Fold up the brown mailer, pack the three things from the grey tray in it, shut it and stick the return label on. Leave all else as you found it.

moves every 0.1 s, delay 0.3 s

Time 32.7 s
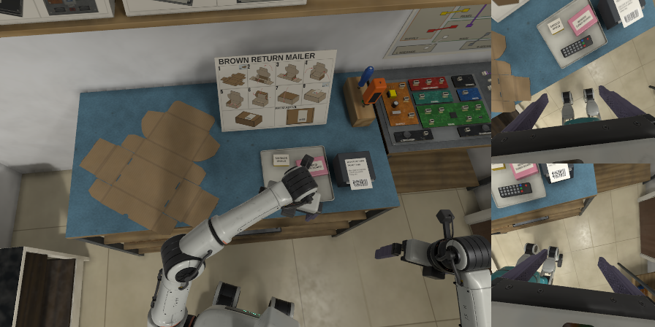C569 R609722265500600500596500473128e615682196 L531727301500600500596500473128e469680265

hold
R500498500 L500498500
R500494500e500494500 L500494500e500494500
R500488500e500487500 L500489500e500487500
R500483500e501482500 L500483500e499482500
R500479500e500480500 L500478500e500480500
R500474500e498478501 L500474500e502480500
R500475500e498478501 L500475500e502480500
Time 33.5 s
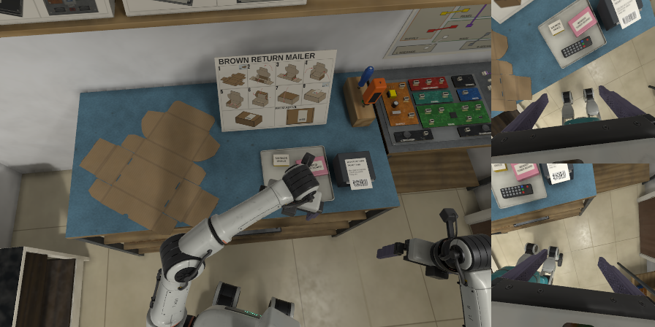C569 R610718265500600500596500473128e615680196 L531723301500600500596500473128e469677264

R500478500e499479500 L500478500e501479500
R500480500e500480500 L500480500e500479500
R500480500e500480500 L500480500e500480500
R500481500e500480500 L500481500e500480500
R500481500e500480500 L500481500e500480500
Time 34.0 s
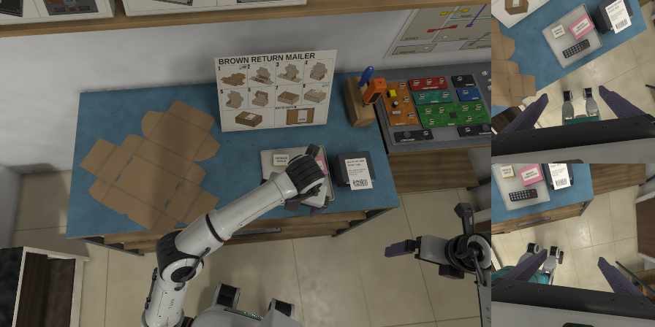C569 R610705265500600500596500473128e614668196 L531710301500600500596500473128e469666264

R500481500e501481500 L500481500e499480500
R500481500e501480500 L500481500e500480500
R500481500e500480500 L500480500e500480500
R500479500e500480500 L500479500e500480500
R500480500e500480500 L500480500e500480500
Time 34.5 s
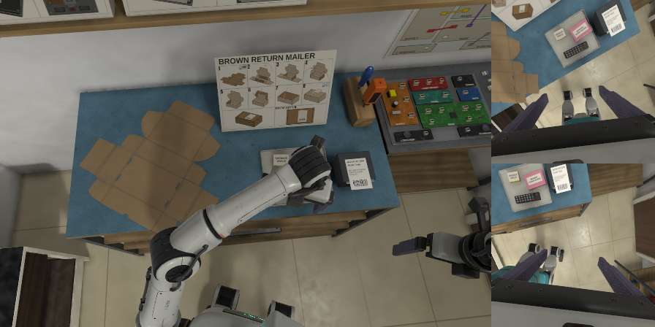C569 R609694265500600500596500473128e614657196 L531699301500600500596500473128e469655264

R500480500e500480500 L500481500e500480500
R500481500e500480500 L500481500e500480500
R500481500e500480500 L500481500e500480500
R500483500e501481499 L500483500e499480501
R500488500e503484498 L500488500e497481501
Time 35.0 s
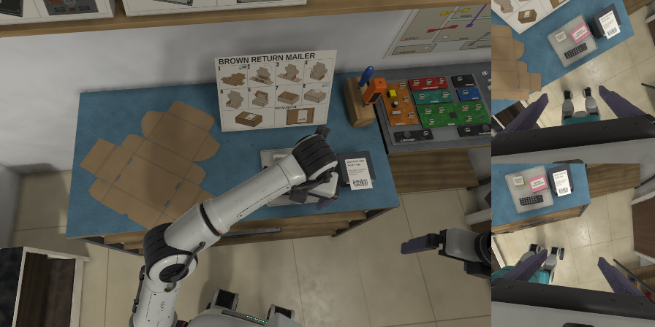C569 R609683265500600500596500473128e614646196 L531688301500600500596500473128e469644264

R500495500e502491499 L500494500e498489501
R500499500
hold
hold
hold
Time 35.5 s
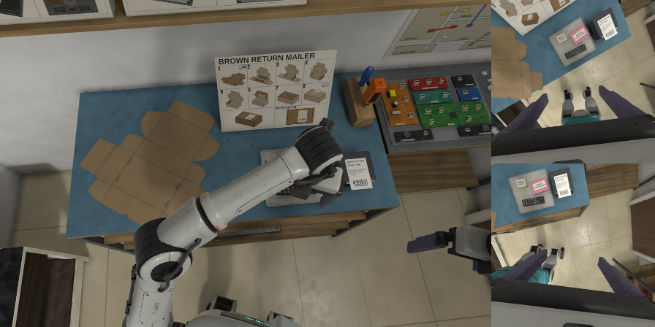C569 R609677265500600500596500473128e615637196 L531682301500600500596500473128e468634265

L500500500
B500500502
B500500508
B500500515
B500500522
B500500529
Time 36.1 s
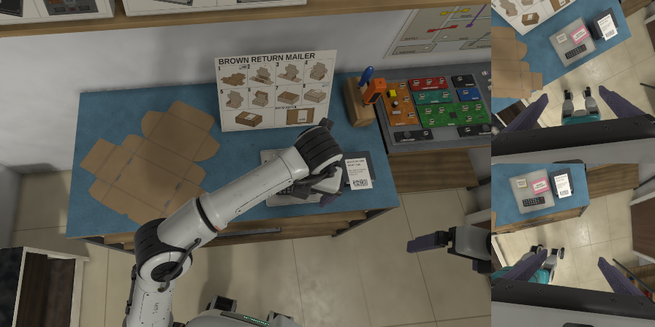C569 R609677266500600500596500474128e615637196 L531682301500600500596500473128e468634265

B500500535
R499500501 B500500541
L499500500 B500500547
B500500554
B500500559
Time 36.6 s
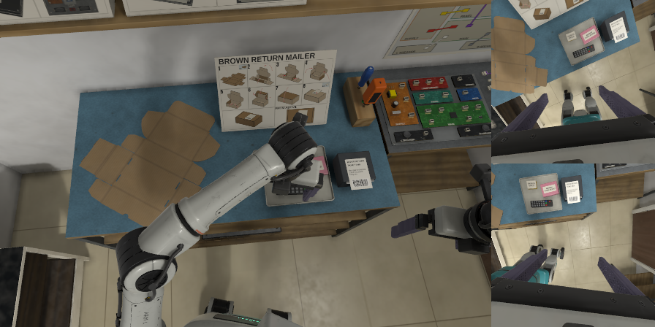C569 R601677277500600500599500484128e614637206 L519682303500600500599500484128e462634261

B500500563
B500500567
B500500571
L499500500 B500500575
R499499500 B500500578
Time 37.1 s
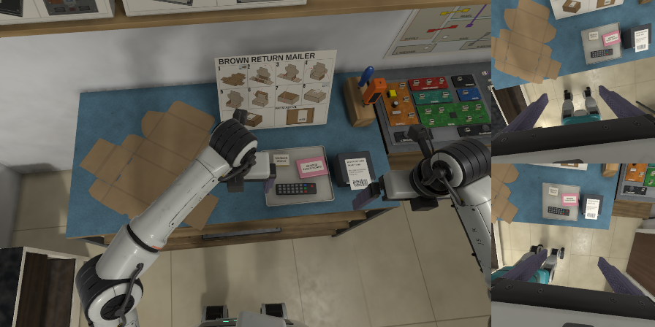C569 R580677296500600500600500506128e609637229 L495682304500600500600500506128e449634251

B500500580
B500500581
R500500500 B500500582
B500500583
B500500583
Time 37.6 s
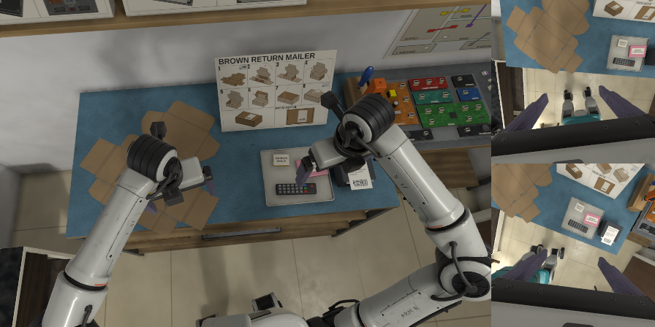C569 R547677314500600500594500535128e594637258 L463682296500600500594500535128e435634232

B500500582
B500500580
B500500578
B500500576
B500500573
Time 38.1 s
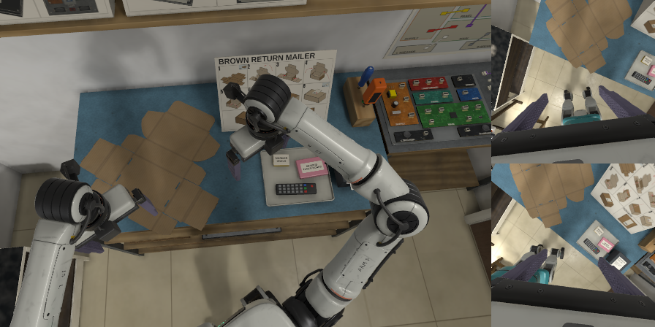C569 R507677321500600500578500563128e570637283 L433682278500600500578500562128e426634208

B500500569
B500500565
B500500560
B500500555
B500500550
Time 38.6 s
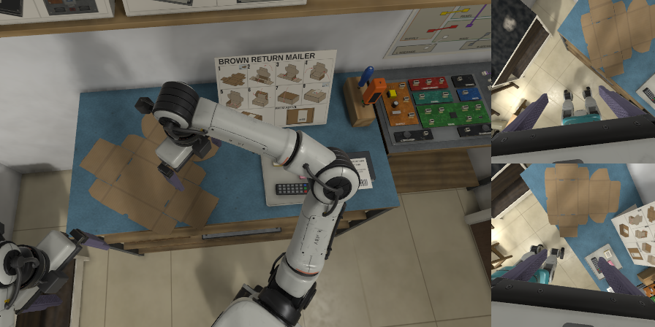C569 R472677317500600500558500582128e542637298 L412682255500600500558500582128e425634186

R501500501 B500500544
B500500537
L501500501 B500500531
B500500525
B500500518
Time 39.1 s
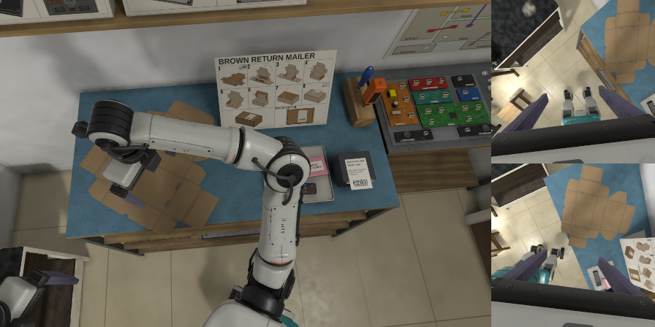C569 R449677309500600500541500591128e520637304 L402682236500600500541500591128e429634170

R501500500 L500500501 B500500510
B501500504
B507500500
B518500499
R498501501 B530500500
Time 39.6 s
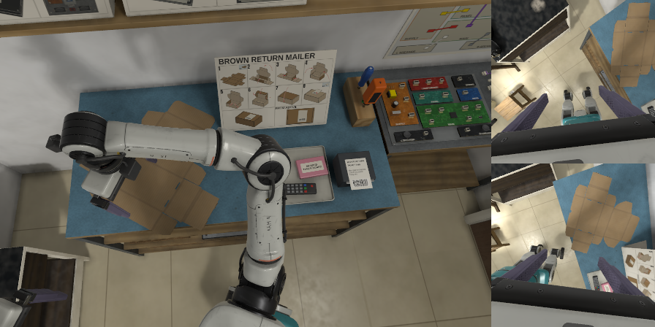C569 R441677304500600500534500594128e511637305 L400682229500600500534500594128e431634164

B541500500
B550500500
L499500500 B557500500
B561500500
B563500500
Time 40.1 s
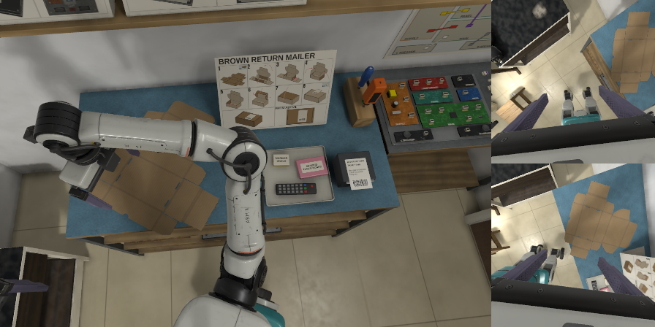C569 R428677310500600500534500594128e500637309 L386682234500600500534500594128e420634168

B563500500
B561500500
B556500500
B549500500
B540500500
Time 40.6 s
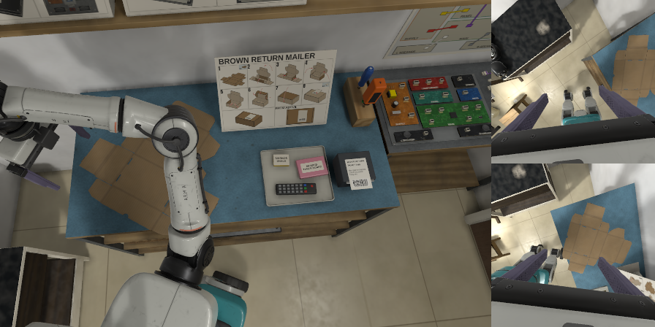C569 R395677321500600500534500594128e468637320 L354682246500600500534500594128e389634180

B529500500
B517500500
B506500499
B500500495
B499500487
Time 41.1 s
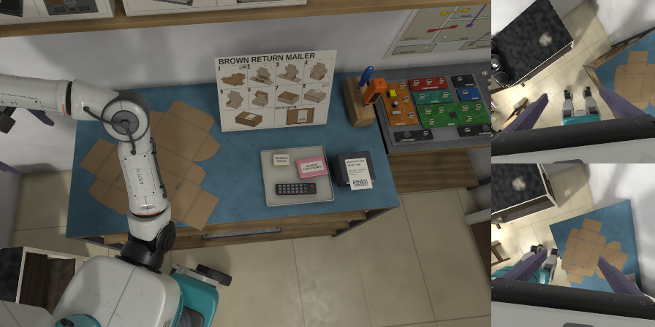C569 R373677329500600500534500594128e445637329 L332682254500600500534500594128e365634188

B500500478
B501500470
L500500501 B501500463
R501500500 L501500501 B500500456
L501500501 B500500448
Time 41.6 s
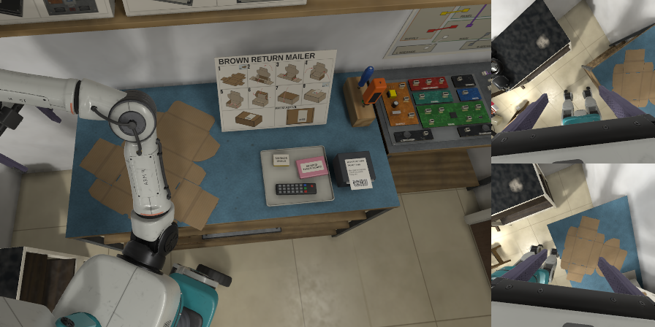C569 R379677332500600500539500592128e448637329 L334682259500600500539500592128e363634191

B500500442
R501500501 B501500436
B500500431
B500500427
B500500424
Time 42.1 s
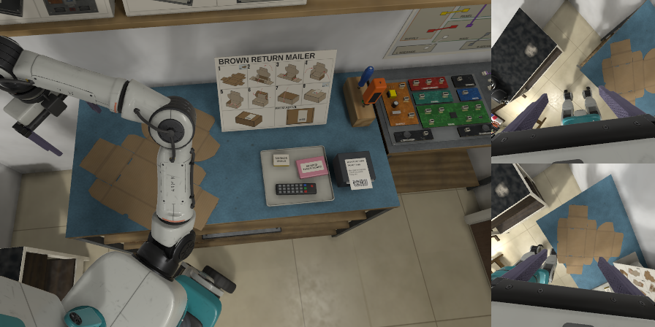C569 R402677341500600500556500583128e467637325 L344682278500600500556500583128e359634205

B500500421
L500500501 B500500420
B500500419
B500500419
B500500420
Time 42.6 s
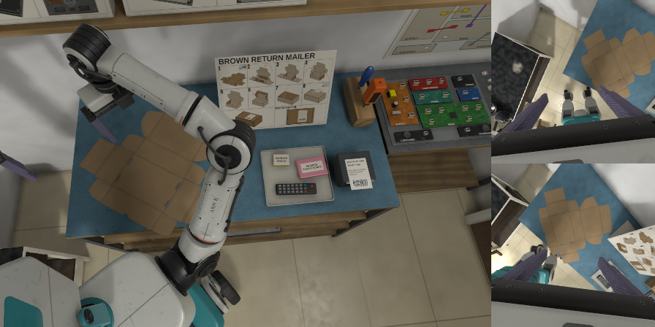C569 R439677346500600500577500564128e496637313 L365682303500600500577500564128e358634228

B500500422
B500500425
B500500428
B500500433
B500500438
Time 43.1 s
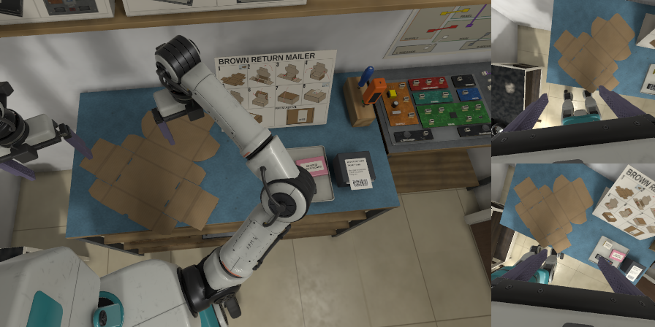C569 R477677339500600500593500537128e522637290 L393682321500600500593500537128e365635252

L499500499 B500500444
B500500451
B500500458
R499500500 B500500465
B500500473
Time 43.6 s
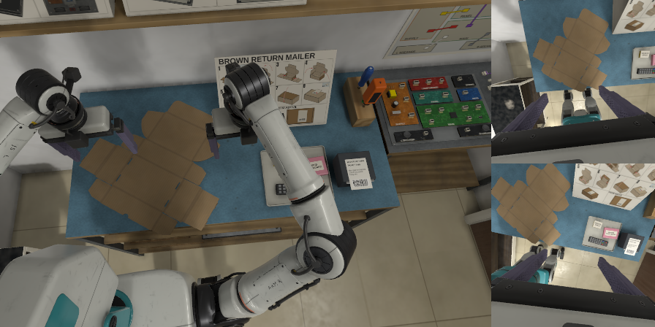C569 R505677326500600500599500514128e537637266 L419682328500600500599500514128e375634268

B500500481
R499500501 L499500500 B500500490
hold
L499500501
hold
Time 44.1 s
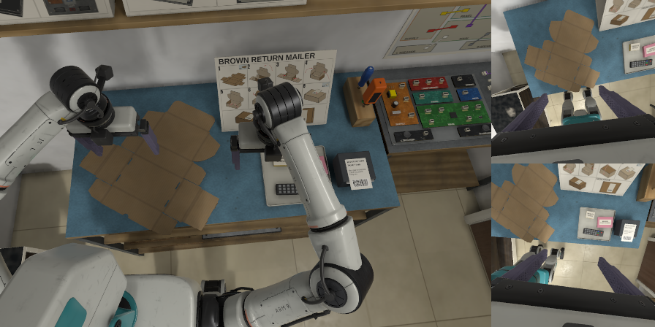C569 R516677318500600500600500503128e542637254 L431682329500600500600500503128e381634275

R500500500
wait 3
R501500499
R504500498500501500500
R509501496501502500500
R513502493501504501500
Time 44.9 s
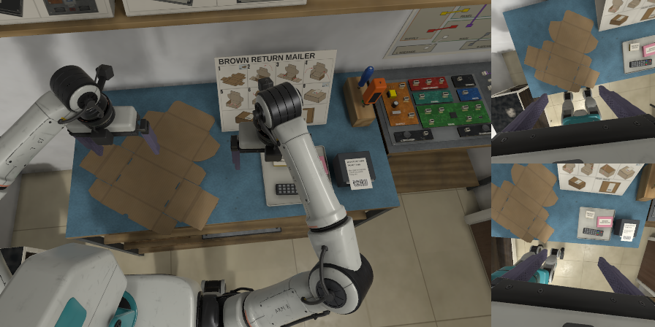C569 R516677318500600500600500503128e542637253 L430682329500600500600500503128e381634276

R518503490502505501500
R521504488502505501500
R523506487502506501500
R525510485502507501500
R524513483502507502500
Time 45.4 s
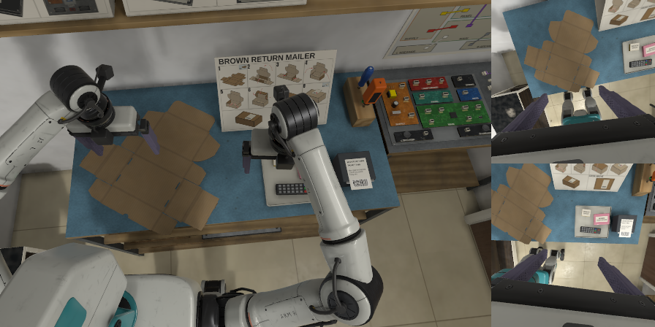C569 R522678315499600503600501497128e546639249 L430682329500600500600500503128e381634276

R523516483502507503500
R522520484502507504500
R519525485502507504500
R514529488501506505500e521537486
R508533491501506506500e519540491
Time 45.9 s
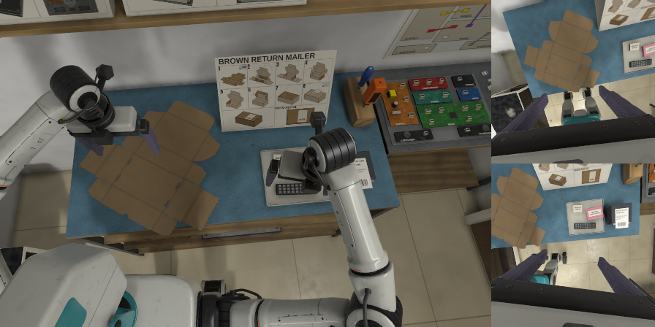C569 R535685306495600508598506484128e558650238 L430682329500600500600500503128e381634276

R502538496500507506500e518546498
R496543501498509507500e515549506
R488546505496510509500e511550512
R479548509494510510500e508549518
R469550512492510509500e503547524
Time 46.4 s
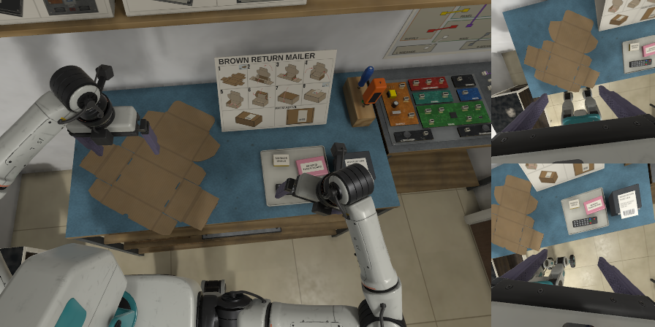C569 R540703301485598512594518471128e570674233 L430682329500600500600500503128e381634276

R461549512490509508500
R453546511490507507500e492542536
R447540510491505504500e487537540
R442534507491503502500e484531541
R439529504492502501500e479523543
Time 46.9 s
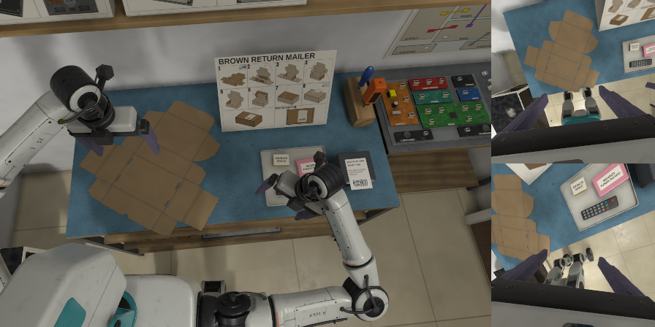C569 R524730307470595502583527451128e573701245 L430682329500600500600500503128e381634276

R439525500494501499500e476519542
R441520496496499497500e473514542
R444516493498498495500e471508541
R448514490499498494500e470503538
R453513487501498494500e470499534
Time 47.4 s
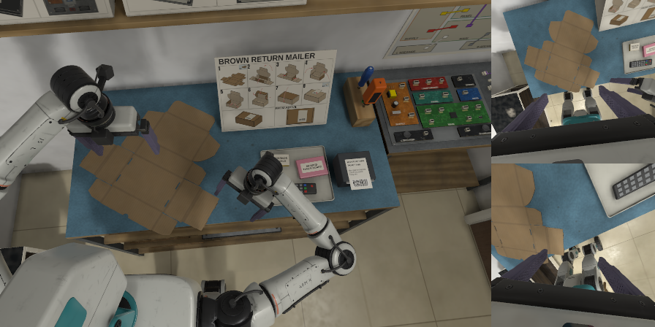C569 R492747309470595489581519444128e563717268 L430682329500600500600500503128e381634276

R459511486502497494500e470496531
R465510486503497493500e469493529
R470509486504497493500e471491525
R476508486504497494500e473489521
R481507488504498494500e478491517
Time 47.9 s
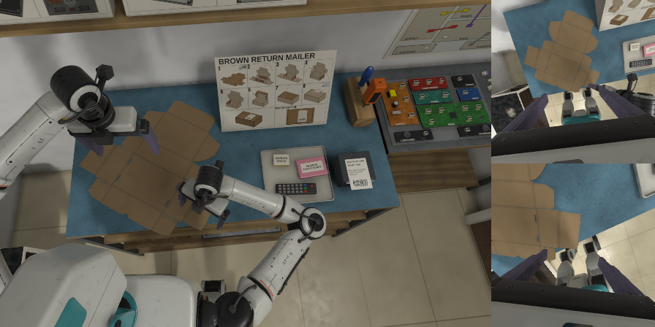C569 R466754303483598488585508449128e545718290 L430682329500600500600500503128e381634276

R485507489505498495500e479491514
R489506491505498496500e481490511
R492505493503499496500e485492509
R494503495502499497500e488493507
R496502496502499499500
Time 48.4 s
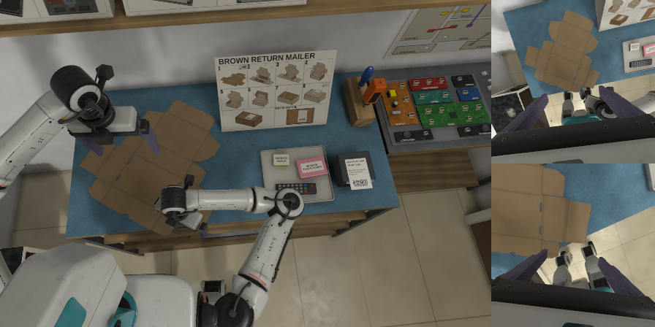C569 R454759296496600496588502453128e530712301 L430682329500600500600500503128e381634276

R498501498
R499501499500500500500
hold
hold
hold
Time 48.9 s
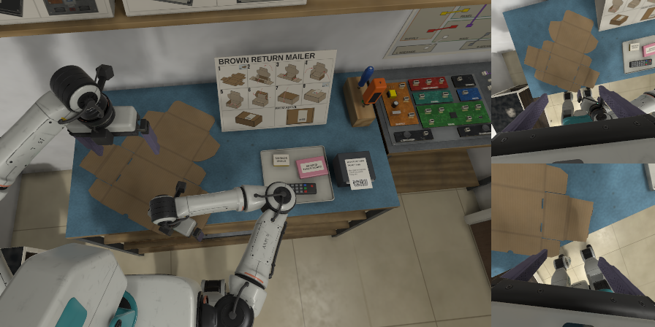C569 R452760294500600500589500454128e525710304 L430682329500600500600500503128e382635276

R501504500500500500460e501498499 L482519504500503500460
R501507500501500500460e502496499 L463539507500505500460
R499508501501500500460e502494500 L454547508500506499460e449508506
R499509500e502495500 L456546508500506500460e451515509
R501509500499500500460 L458545508500506500460e455519509
R501508501500500500460 L458545509500506500470e457523509
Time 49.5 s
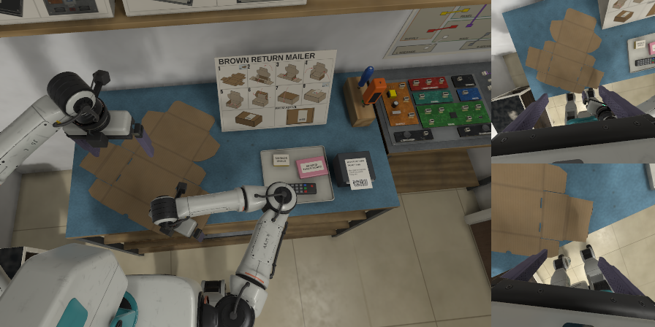C569 R452762294500600500589500454128e525709304 L423690331500600500600500499116e372634276

R500509501500500500467 L457545508500506500500e459527508
R500509500 L457545508500506500500e460530507
R500509499 L457545508500506501500e463532505
R500508500 L457545508500506501500e465533503
R500509500 L457545509500506500500e468534501
